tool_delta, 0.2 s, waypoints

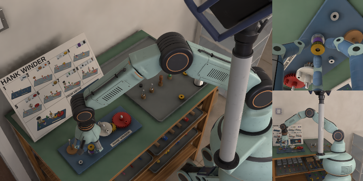R -174 1092 643, 1 100 0, -76 1 65, 33, tips 0 -25 147, 21 12 147, -21 13 147. Base. Camera 1162, 0 76 65, 100 0 0

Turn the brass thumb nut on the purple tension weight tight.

R500500500500500440500t500500500i499499500m500500500
